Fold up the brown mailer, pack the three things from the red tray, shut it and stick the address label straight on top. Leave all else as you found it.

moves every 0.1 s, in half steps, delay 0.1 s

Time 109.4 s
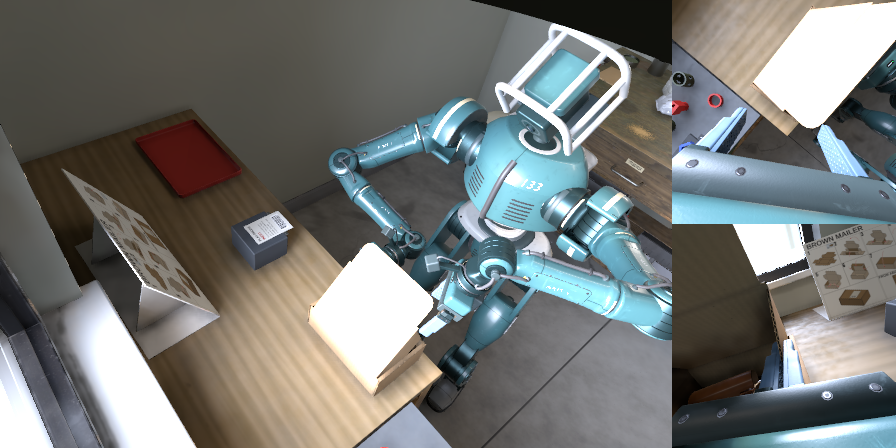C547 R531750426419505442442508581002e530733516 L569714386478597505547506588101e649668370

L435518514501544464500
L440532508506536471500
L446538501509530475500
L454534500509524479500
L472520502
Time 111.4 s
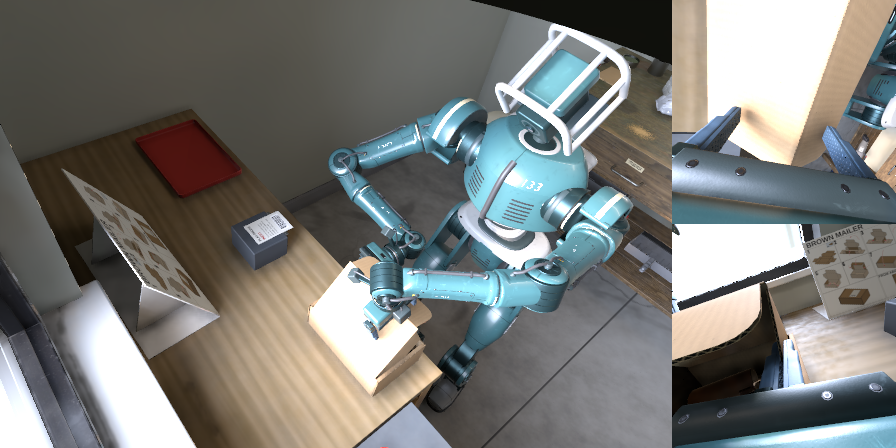C547 R531750426418505442443507582002e530733516 L556741393527594523571465561100e616688387

L493524493
L496520497498500500496
R511502509 L498518496500498500500
R531498522 L498518496500498502492
R546496530 L498522496498498502500
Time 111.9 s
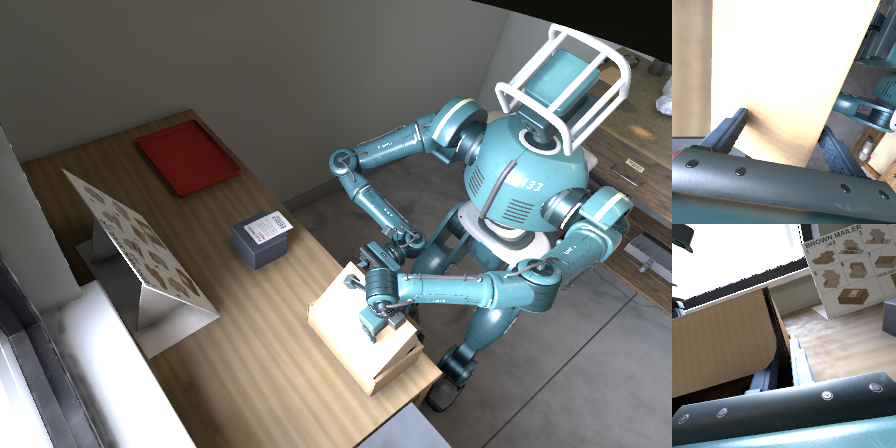C547 R534750429419506442443508582016e531735517 L555743393524595521573468561088e616689386

R549492534500500500513 L498524496496498502489
R510490543515494506500e486480534 L500528498493498507500
R456482554538484513500e464428585 L498534496489496511490
R417476563551480520500e461396622 L498542496482494518500
R407478564557480519500e479394634 L506546501477496523500
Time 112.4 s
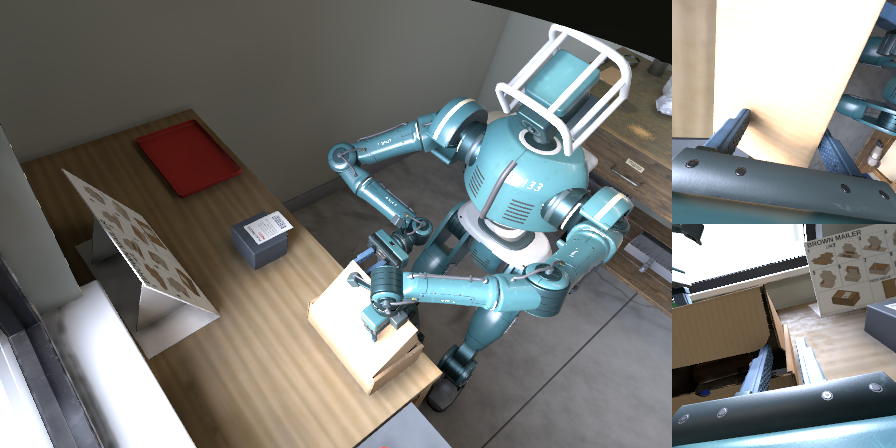C547 R531747441423513438436484575029e526724532 L555746393515598513575480563077e621687382

R420492555558484527500e496416607 L508544501475498527500
R437496544553486538500 L508544501477500527503
R450500537550486544500 L508538503486500518500
R456500534550488546500 L508530503495500507511
R458500534550488546500 L508522503503498494500
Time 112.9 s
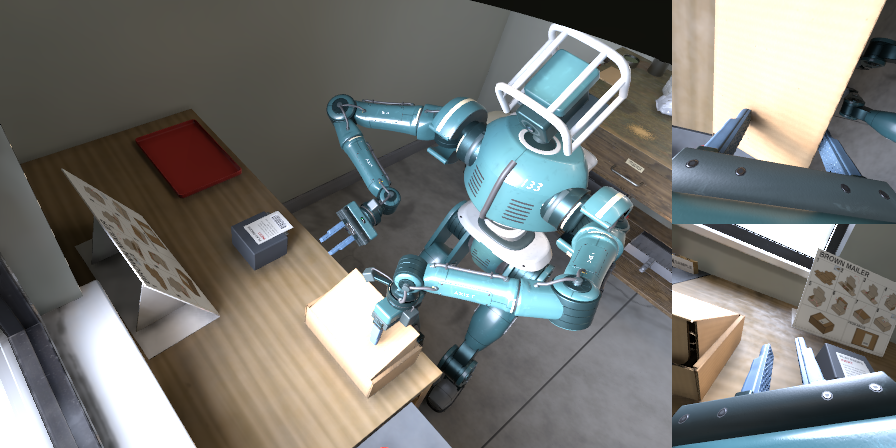C547 R516746452425519436441437550029e528710552 L557754394495600496576507564086e630685375

R458502534550486546500e515472540 L508516503510498487515
R457504546548488542500 L511512505514500484500
R461506561543490535500 L511514507514500484509
R464512585536492528500 L509518507512500484500
R465516603533494524500 L507520505512500484500
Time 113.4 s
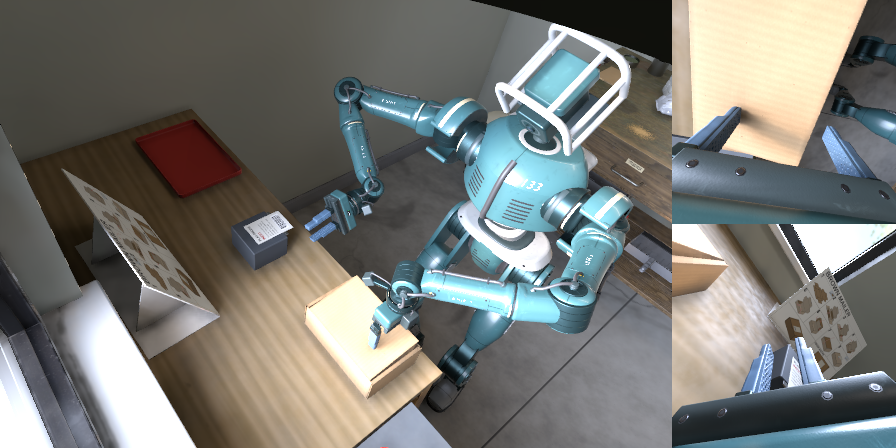C547 R505747467425519437469405508029e536703569 L559757396506600505576492565107e627688376

R466518611531496522500 L504516503509500489500
R468518611529496521500
R478514581522496513500 L504492501
R489508538 L504464501503500496460e501476504
R497502504502500502500 L497444478505500505460
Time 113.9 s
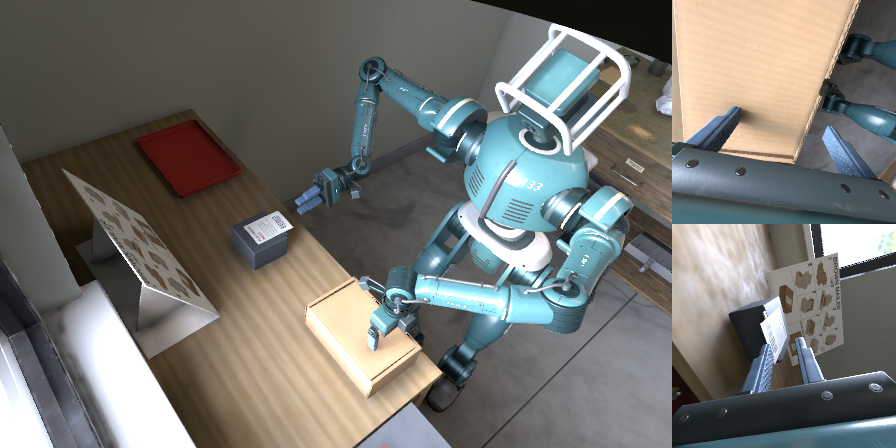C547 R498751490424521438483402487029e553699586 L560756396510599508576487564106e626688377

L489442449507498521460
L487450427510498531460
L486452423510498533460
L489466447507498523460
R500500500 L495484476503498510460
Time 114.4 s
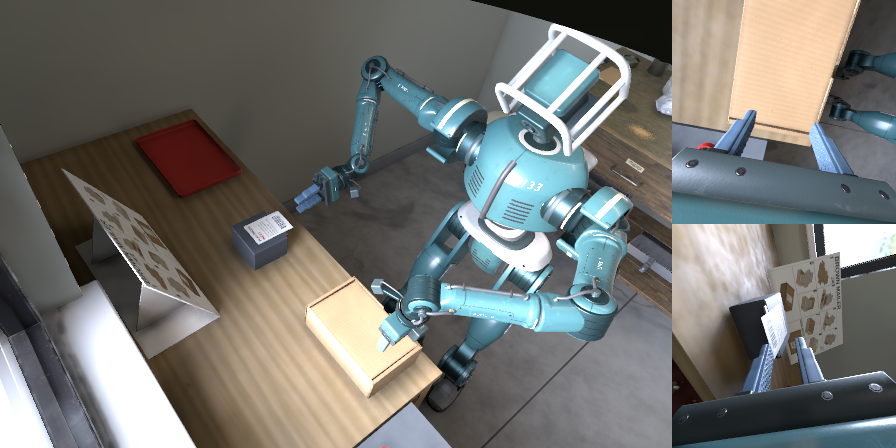C547 R498751489424521439484402487029e552700586 L557742382489598515576499565061e638685370

L498498496500500502460
L500500500500500500460
L500502500500500500462
hold
L500500502
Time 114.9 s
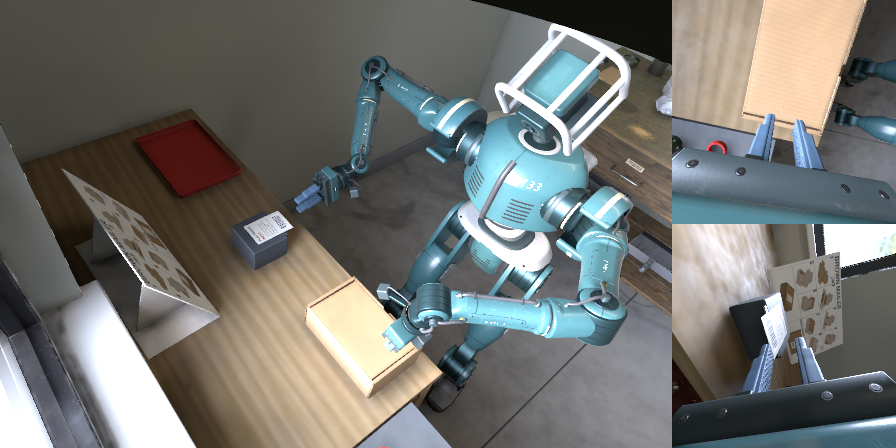C547 R498751489424521439484402487029e552700586 L557741380486598516576500565016e639685370

hold
hold
R491518493498500502500
R475548481497500504500
R468554474497500504500
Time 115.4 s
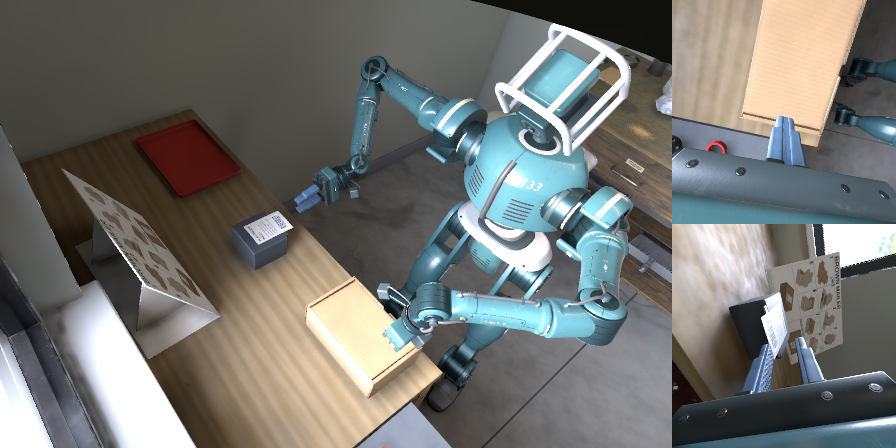C547 R496755488424519438485402488029e548701582 L557741381486598516576500565000e639685370

R470532474
R473510479
R473502479
R478502485
R489502491
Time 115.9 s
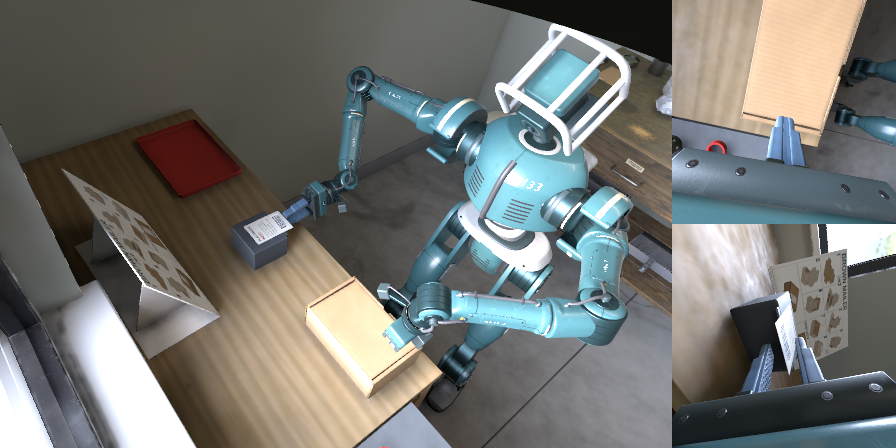C547 R489759482423518438487402489029e540704575 L557741381487598516576500565000e639685370

hold
R502500500500500500470 L500500500
hold
R500500502
hold
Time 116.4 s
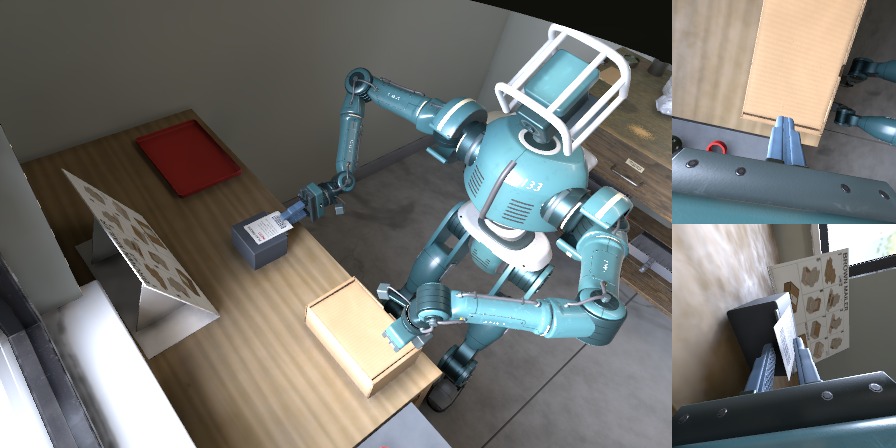C547 R488759482423518438486402489015e540704574 L557741381487598516576500565000e639685370

hold
hold
hold
hold
R504502501498500500500
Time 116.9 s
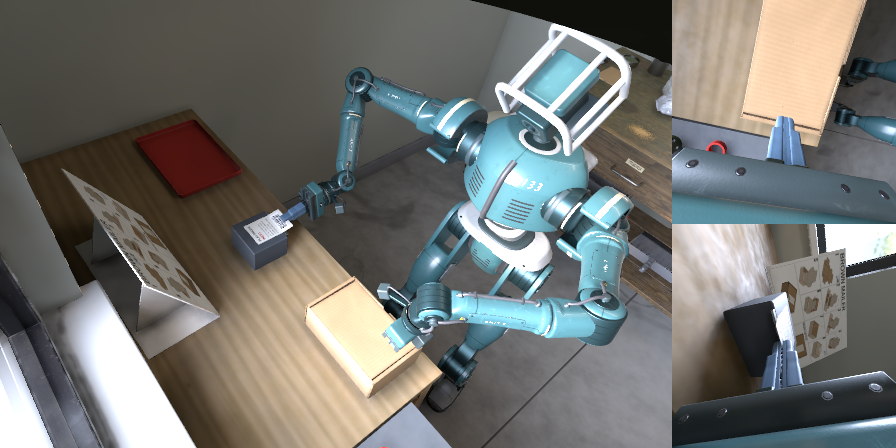C547 R488758482423516438487401490000e540704575 L557741381486598516576500565000e639685370

R508492501495500505500
R519464492488500516500
R527440476483500524500
R529446440484500518500
R529466408491500509500
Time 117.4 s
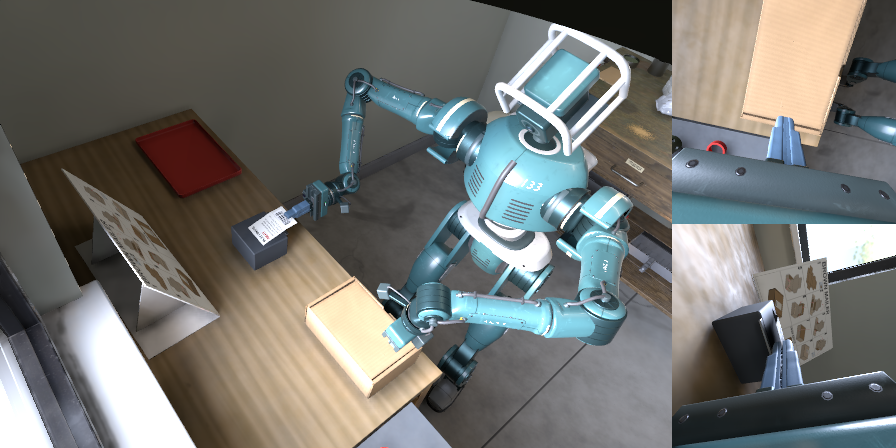C547 R493749476422500437500400500000e538705571 L557741381486598516576500565000e639685370

R533478393497500504500e447522414
R539484394e449518404
R552488401498500502500
R563494405
R571498408e475532396
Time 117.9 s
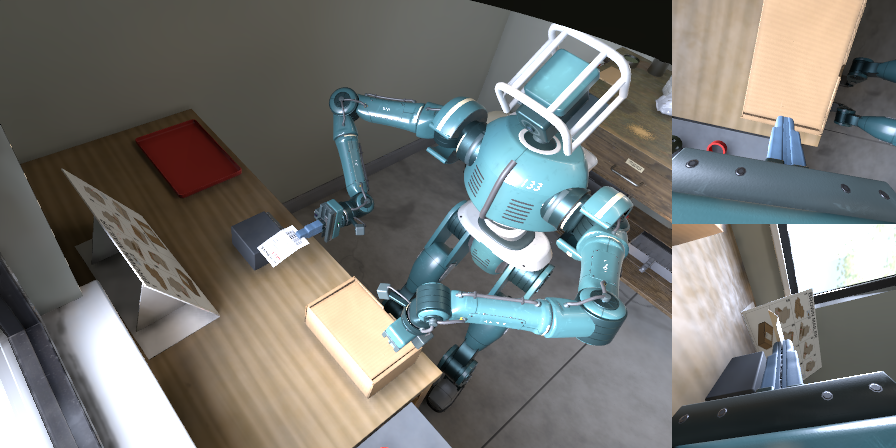C547 R503745452422496437503400502000e526712547 L557741381487598516576500565000e639685370

R573498410e482530391
R575496412e492532390
R578498413e502534389
R580498417504500498500e512532390
R585500423505500493500e521528393
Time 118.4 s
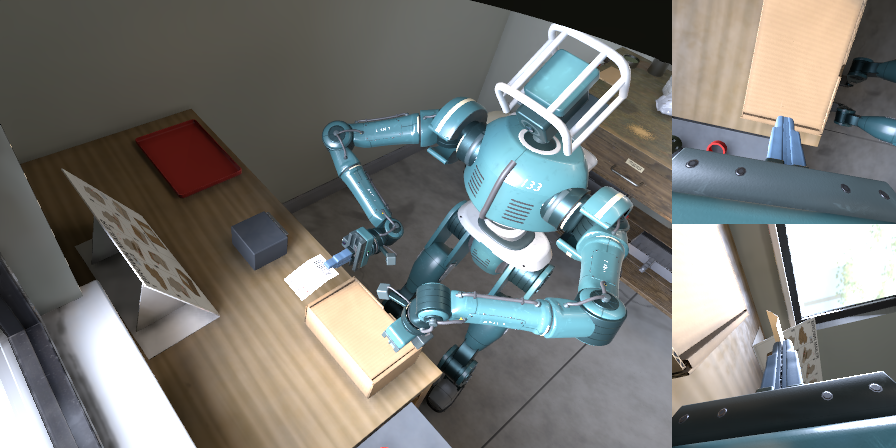C547 R525745427422497437502400502000e525720517 L557741381487598516576500565000e639685370

R592500430507498491500e527524398
R596502433509498489500e536526401
R593510436510500487500e544528404
R585514441510500487500
R554512463
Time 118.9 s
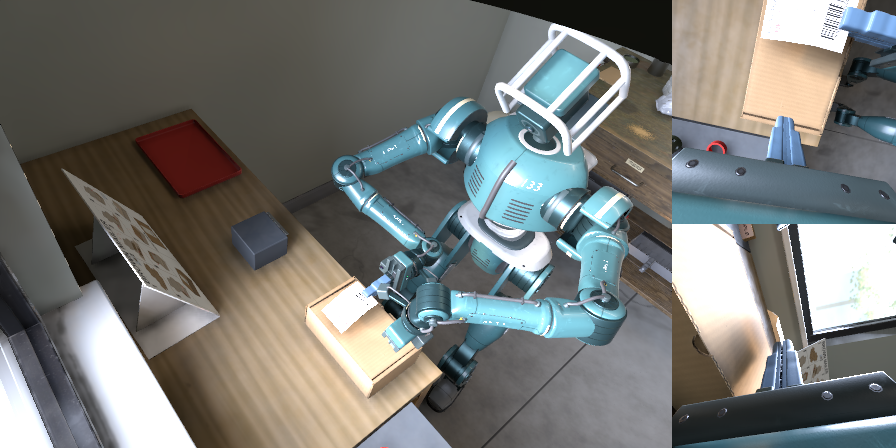C547 R547746410423509437493400495000e535727492 L557741381487598516576500565000e639685370

R521504487
R500500500
hold
R500500500502500500500
R500500500
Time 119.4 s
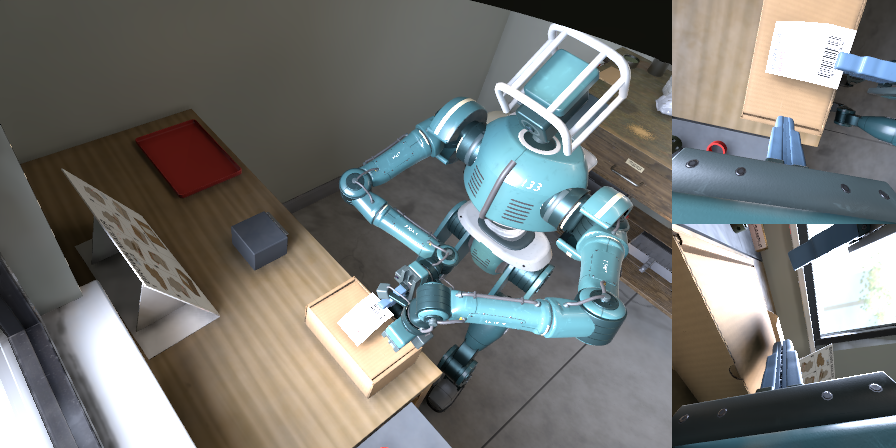C547 R551747407423512438491401492000e537728489 L557741381487598516576500565000e639685370

R500506500502500498500 L483508510498500498500
R500520500503500496500 L453520530496502497500
R500530502503500494500 L429530547495504495500e420510551
R502528504503500494500 L422532552493504495500e413510563
R504520503 L431540545491502493500
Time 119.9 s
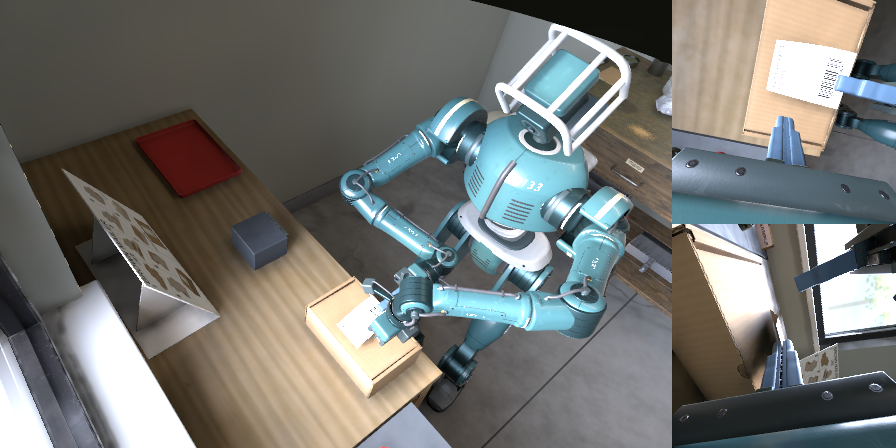C547 R551751408423516438487401490000e537731490 L546745387490599513577499564000e624687379

R504516501 L444556537487502492500
R502512502 L463558527484500488500
L484546514484500488500
L496530502487500492500
L502520498
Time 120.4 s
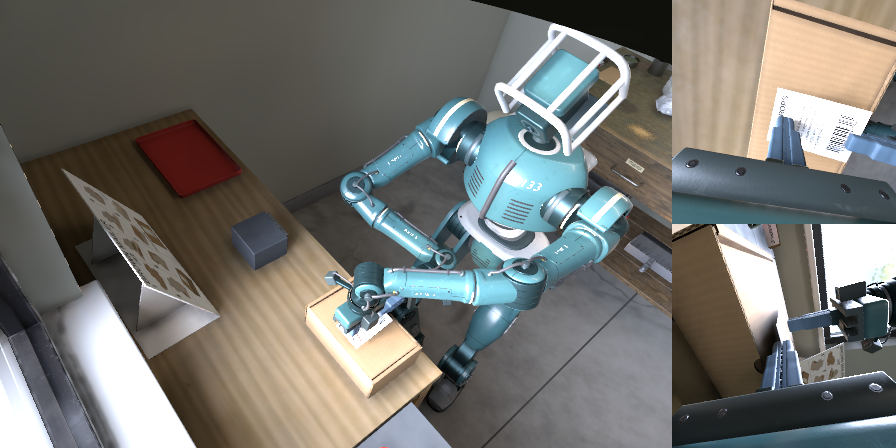C547 R552754408423517438486401490000e538732490 L536758394500600501578500563000e610694393

L500512500
L500510500
R500500500500500500514
R500496500
R499494510
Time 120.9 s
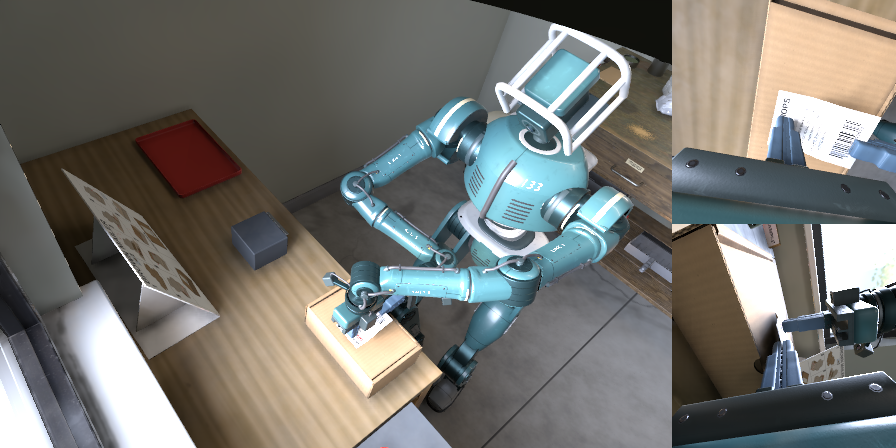C547 R552754408423517438487401489007e538732490 L536758394500600500578500563000e610694394

R497496527
R481498545
R459496560e463482561
R435490563507500493500e452462581 L502502502500500500528
R416484553518500480500e449444593 L504490503
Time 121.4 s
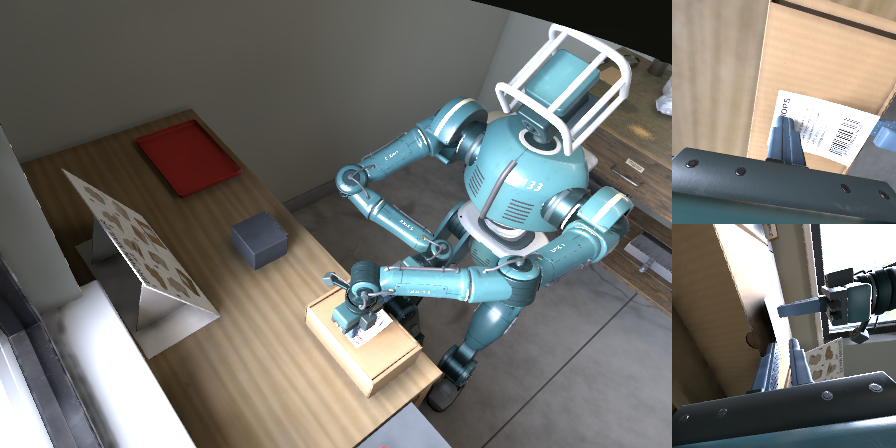C547 R547752419424518438486402489014e531728503 L536758394500600500578501563000e610694393

R409476546523502473540 L522482517
R415470547524500471540 L549482538e537466457
R424466550524500469540 L563494548e543466454
R424462556524500469532 L547508534
R425460562526500468500 L522520517
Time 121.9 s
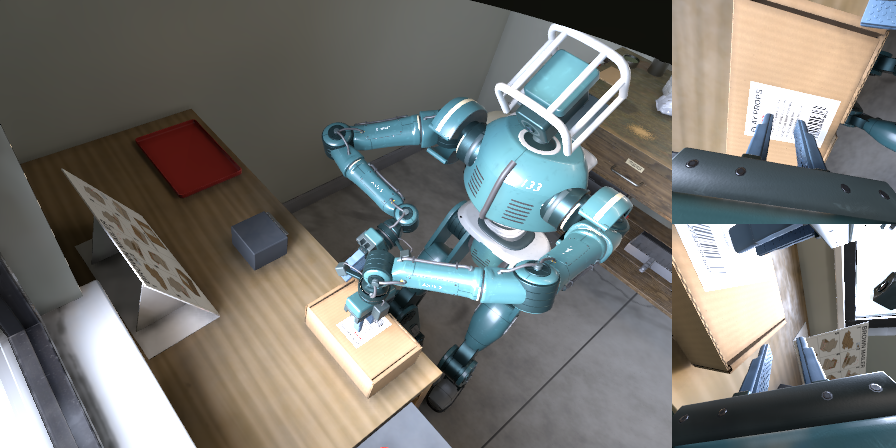C547 R525745432432548445463412470042e523711528 L546756402499600499578501563028e618688385

R423460564528502466500 L507524505
R436464552523502471500 L500520502
R467478528512500482500
R491496509
R498504500
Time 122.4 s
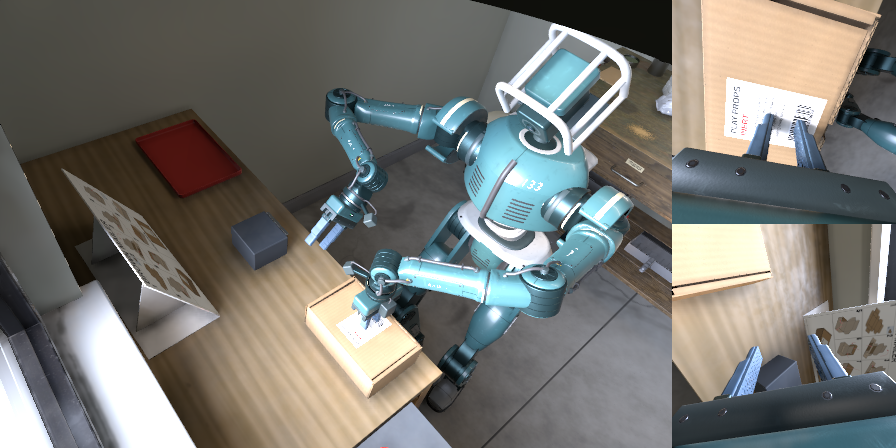C547 R511737444445571455445429456060e524701542 L547759403499600499578501563028e618689385

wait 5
R498502498
hold
R498502498
hold
hold
L500486500
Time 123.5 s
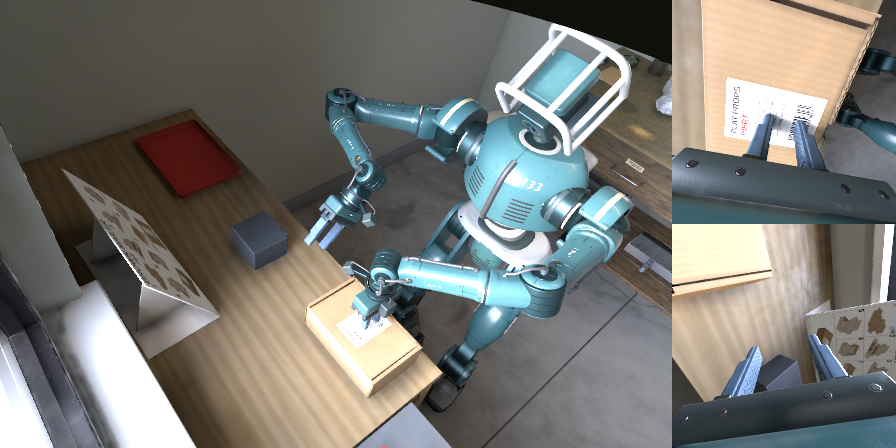C547 R511737444445571455445429456060e523702541 L547759403499600499578501563028e618689385

L504458498
L522426479
L547414458500500500532e548448466
L565424441e569450455
L574440432e579462452
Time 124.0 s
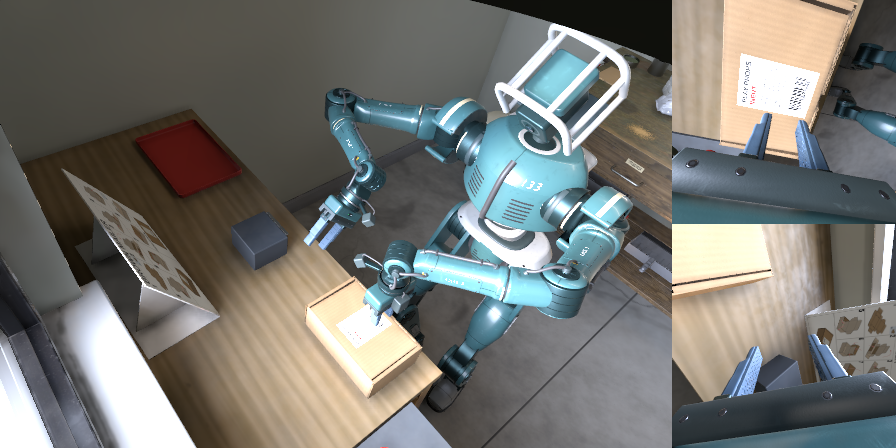C547 R511737444445571455445429456060e523702541 L557741394499600500578501563046e628680378

L582454429e586476451
L585460427e591484454
L589464424500500498500e594490460
L582468429e587488471
L553480455
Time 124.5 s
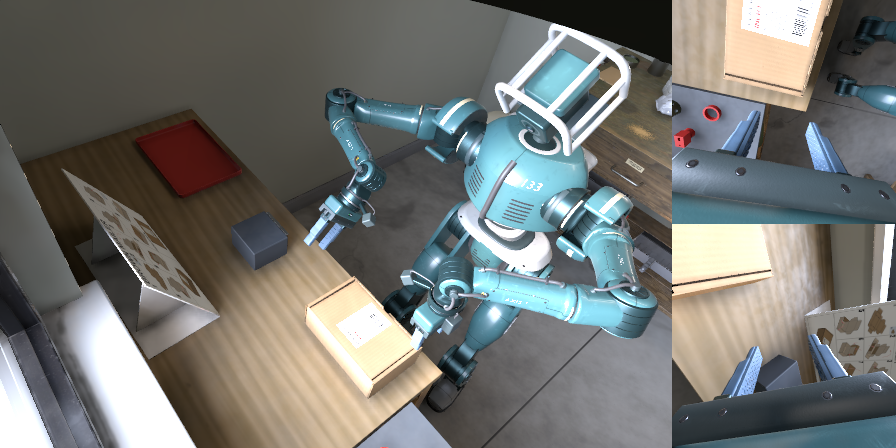C547 R511737444445571455445429456060e523702542 L577732377499600500578501563060e651675367

L520494483
hold
hold
hold
hold
hold
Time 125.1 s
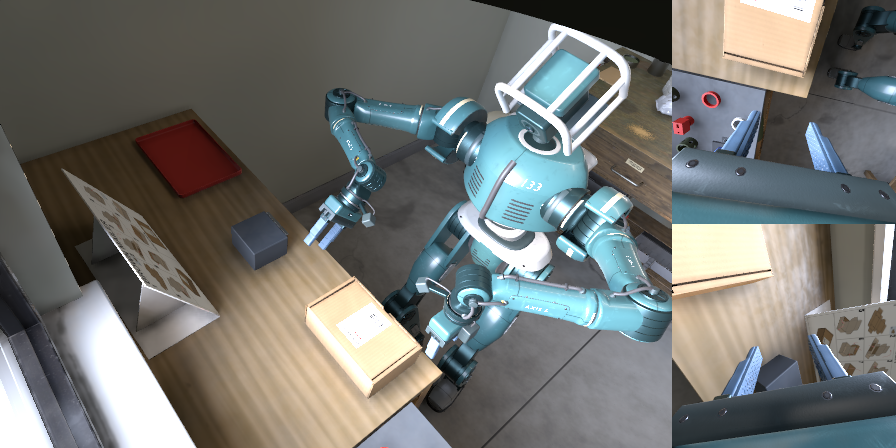C547 R511737444445571455445429456060e523702541 L580731375500600500578500563060e654675366

R502500500
R502498500
hold
hold
hold
hold
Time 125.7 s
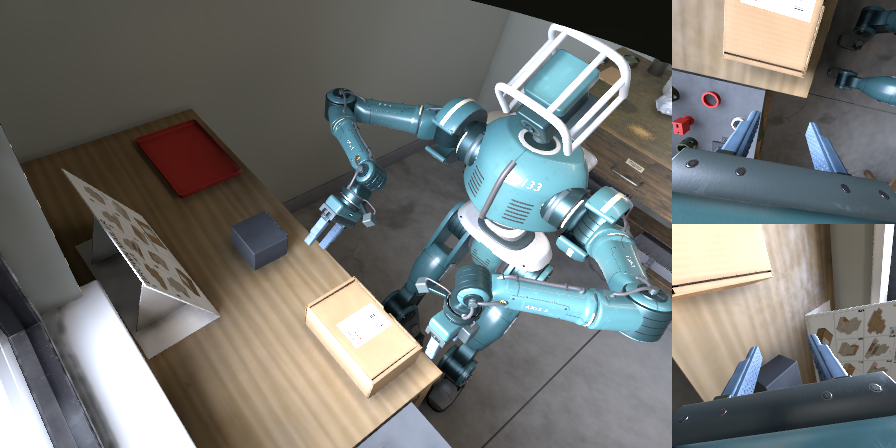C547 R511737444445571455445429456060e523701541 L580731375500600500578500563060e654675366

hold
hold
hold
hold
hold
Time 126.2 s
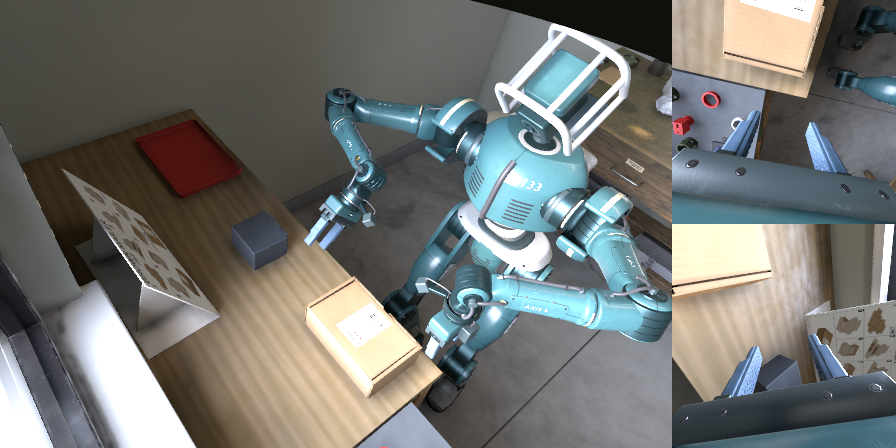C547 R511737444445571455445429456060e523701541 L580731375500600500578500563060e654675366

done
